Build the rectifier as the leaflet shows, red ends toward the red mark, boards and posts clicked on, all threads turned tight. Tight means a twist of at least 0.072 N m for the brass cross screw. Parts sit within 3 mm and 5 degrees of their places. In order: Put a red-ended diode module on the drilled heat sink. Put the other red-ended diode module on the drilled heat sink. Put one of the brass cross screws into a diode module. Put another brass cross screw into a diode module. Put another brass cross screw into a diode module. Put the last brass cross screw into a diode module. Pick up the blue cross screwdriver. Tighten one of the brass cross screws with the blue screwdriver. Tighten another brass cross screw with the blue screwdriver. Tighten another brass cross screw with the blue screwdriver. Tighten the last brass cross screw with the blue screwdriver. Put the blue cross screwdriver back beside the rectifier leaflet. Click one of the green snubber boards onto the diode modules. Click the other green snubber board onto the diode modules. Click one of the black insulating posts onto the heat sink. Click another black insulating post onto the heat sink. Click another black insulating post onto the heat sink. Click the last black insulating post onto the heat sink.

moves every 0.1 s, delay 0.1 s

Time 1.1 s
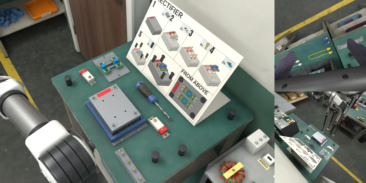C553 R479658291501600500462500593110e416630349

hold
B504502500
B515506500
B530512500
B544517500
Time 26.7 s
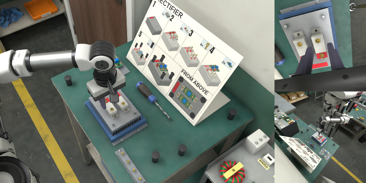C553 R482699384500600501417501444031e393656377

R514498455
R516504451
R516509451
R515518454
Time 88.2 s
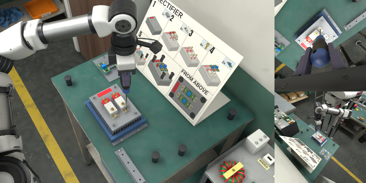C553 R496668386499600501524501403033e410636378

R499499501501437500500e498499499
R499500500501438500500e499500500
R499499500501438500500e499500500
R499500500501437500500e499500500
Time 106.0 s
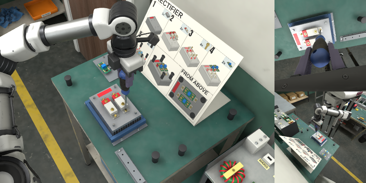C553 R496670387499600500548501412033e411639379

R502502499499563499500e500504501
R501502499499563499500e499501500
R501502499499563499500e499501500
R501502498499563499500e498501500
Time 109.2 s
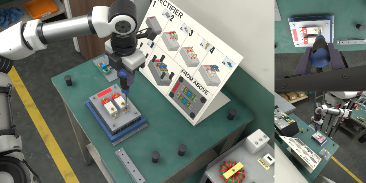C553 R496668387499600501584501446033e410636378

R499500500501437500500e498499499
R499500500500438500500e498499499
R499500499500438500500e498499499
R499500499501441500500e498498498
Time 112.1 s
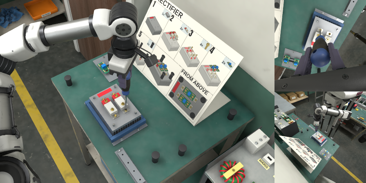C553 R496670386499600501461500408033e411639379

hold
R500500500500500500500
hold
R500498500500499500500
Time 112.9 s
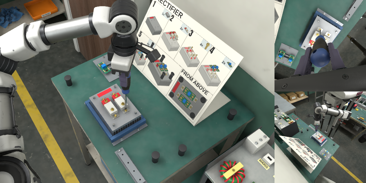C553 R496667386499600500481500402033e411638379

R494496498501461500500e494495496
R493497498501454500500e492497496
R492498497500448500500e492499497
R492498496500445500500e492499497
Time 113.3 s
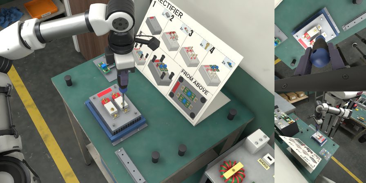C553 R493665385499600500540501408033e408635377

R492499496501444500500e491500497
R492499495501443500500e490499496
R492499495501443500500e490499496
R491500495501445500500e491500497
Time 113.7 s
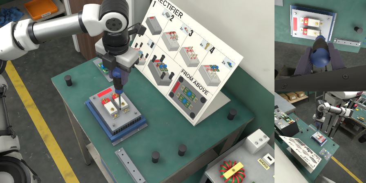C553 R491665384500600500589500454033e406635376

R492501495501448500500e492500497
R494501495500453500500e493501498
R495501495500461500500e495502499
R496503497500471500500e496501498
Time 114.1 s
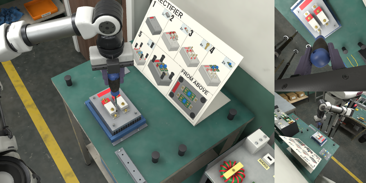C553 R487665382500600500597500525033e402635375

R497507498500482501500e496500498
R499508499500492501500
R500505500
hold
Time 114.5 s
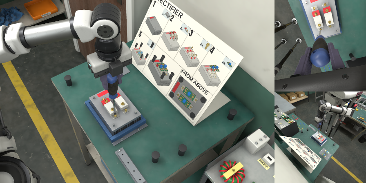C553 R486668381499600500586501551033e401635374

R500500500500500499500
hold
hold
hold
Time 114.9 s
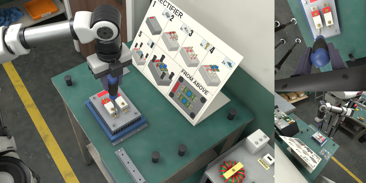C553 R486668381500600500586500551033e400636374

hold
R501500501500499501500
R501501501
R501503500
R500504500
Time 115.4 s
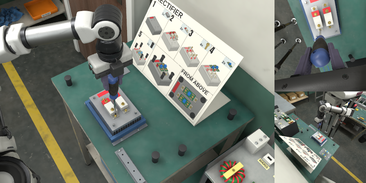C553 R487668381499600500585501552033e401635374

R499504500
R500504500
R500500500
hold
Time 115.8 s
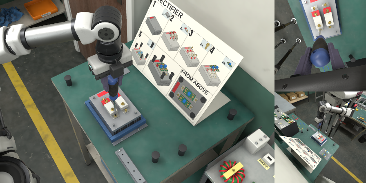C553 R487669381499600500585500552033e401636374

hold
hold
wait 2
R501501501500525500500
R501502501500549500500e503511506
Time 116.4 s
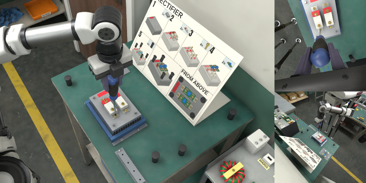C553 R487669381499600500586501551033e401637375

R502502501499562500500e504510506
R502501501499562499500e501504502
R502501500500562499500e500500500
R502501500500562499500e500498499
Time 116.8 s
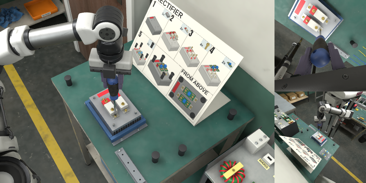C553 R487669381499600500598501480033e402639377

R502501499500563499500e500500500
R502501500499563499500e500502501
R502501499499562499500e500503501
R502501499499562499500e499501500
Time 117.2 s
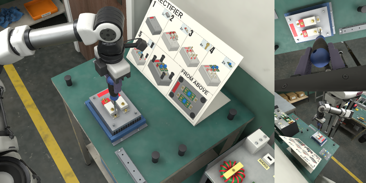C553 R487669381498600500548501412033e403639376

R502501498499563499500e499502501
R501501499499563499500e499503501
R501501499499563499500e498502500
R500501499498562499500e497499498
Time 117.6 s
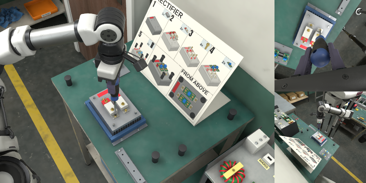C553 R488669380498600501464500407033e403639377

R500501498499562499500e497501499
R500501498499563499500e498502500
R499501499498563499500e496500499
R499501500498563499500e498504501
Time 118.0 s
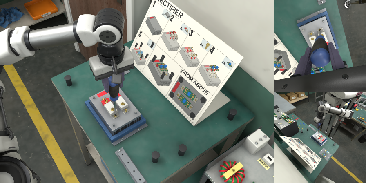C553 R487669380498600502403499478033e402638376

R499501500498562499500e497505501
R499501500498562500500e498502500
R499501500498563500500e499504501
R499500500499559500500e501507503
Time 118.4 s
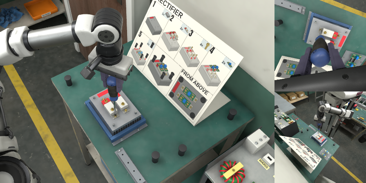C553 R487669380499600501420499560033e402639376

R500497500499539500500
R500495500499512500500e501497499
R500495499500479500500e497485493
R500497499501453500500e495481490
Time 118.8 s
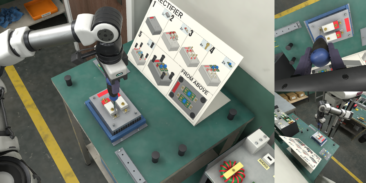C553 R487668380499600501453499588033e402641377

R501499500501440500500e497487493
R502500500500438499500e500495497
R502499500500438499500e501499500
R501499500501438500500e502502502
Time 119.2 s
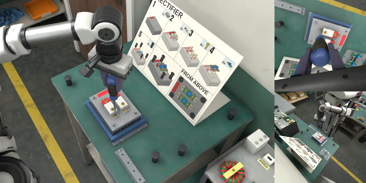C553 R487668380499600500406499535033e401635374

R501500500501438500500e502501501
R502500501501437500500e502499500
R501500501501437500500e501501501
R501500501501438500500e501500501
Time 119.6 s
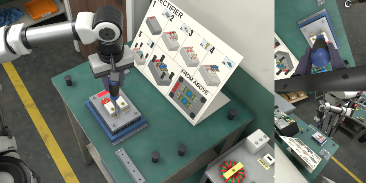C553 R488668380499600501413500451033e402635374

R501500501501438500500e500500500
R501499501501437500500e500498499
R500500501501437500500e500501500
R499500502501438499500e499502501
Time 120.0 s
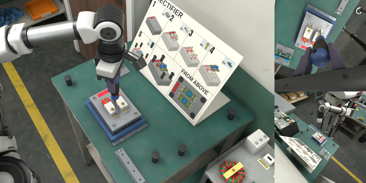C553 R488668380499600501481500402033e402635374

R499500502501438499500e499502501
R499499501501437500500e499499499
R499500501500437500500e500499499
R499500501500437500500e499501500
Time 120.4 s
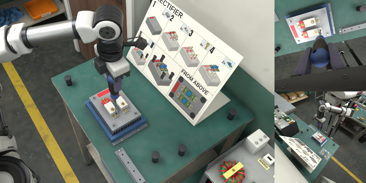C553 R488668381499600501571501430033e402635374

R498500500501438500500e498499499
R498500500501438500500e499500499
R498500499501438500500e499499499
R499500500501441500500e499501500
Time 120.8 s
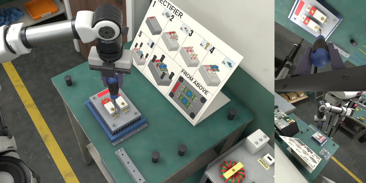C553 R487668381500600501600500509033e401635374

R499503500500461500500
R500506500500484500500
hold
hold
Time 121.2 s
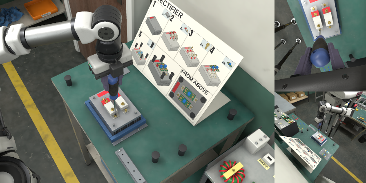C553 R487669381499600500586500552033e400635374

R500501500
hold
hold
R501501501500524500500
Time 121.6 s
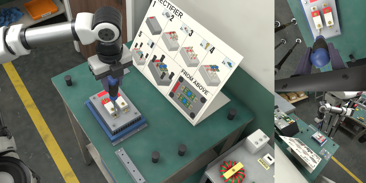C553 R487669381499600500586500551033e400635374

R501501501499548500500e504513508
R502501501499561500500e503508505
R502501500499563499500e502505503
R502501500500563499500e501502501
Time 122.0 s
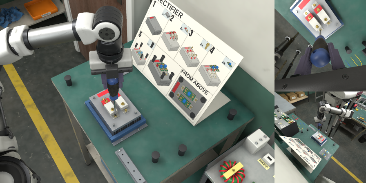C553 R487669381499600500600501492033e402639376

R502501500499563499500e500502501
R502501500499563499500e500500500
R502501499499563499500e500502501
R502501498499563499500e500503501
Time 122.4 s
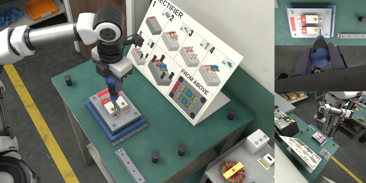C553 R487669381499600500566501425033e402639376

R502501498499563499500e499501500
R501501498499563499500e498498498
R501501498499563499500e499503501
R501501498498563499500e498504501
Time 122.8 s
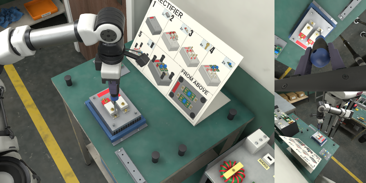C553 R488669380498600501485501401033e403638376

R501501499498563499500e498501500
R500501499498563499500e497502500
R499501498498563499500e497502500
R499501499498563499500e496500498
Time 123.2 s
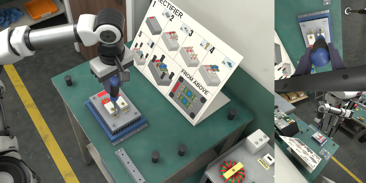C553 R487669380498600501409499457033e402639376

R499501499498562499500e497501499
R499501499498562500500e498502500
R499501500498563500500e499503501
R499501500498563500500e500507503
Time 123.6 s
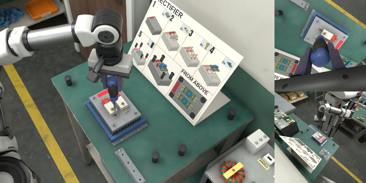C553 R487669380499600501409498542033e402639376

R499500500498558500500e500509504
R500498500499538500500
R500495500499512500500
R500494499499479500500e497486493
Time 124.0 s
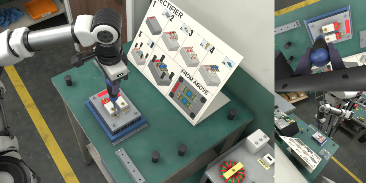C553 R486669380499600501452499588033e402641377

R501497499500454500500e494477488
R501499499501440500500e496483491
R502500500501438500500e500495498
R501500500501438500500e501502501
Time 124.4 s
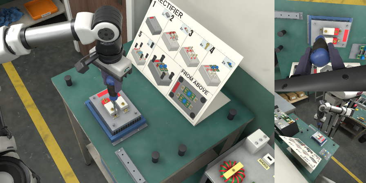C553 R487668379499600500416499554033e401635374

R501500500501437500500e501500500
R501500500501437500500e502501501
R502499501501437500500e500499500
R502500501501438499500e501501501
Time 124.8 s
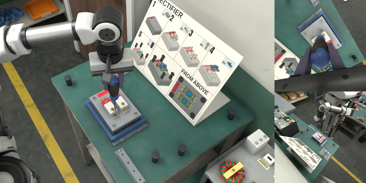C553 R487668380499600500408499460033e402635374

R501500501501438499500e501501501
R500500501501438500500e501502501
R500499502500437500500e501500500
R500500502501437500500e501500500
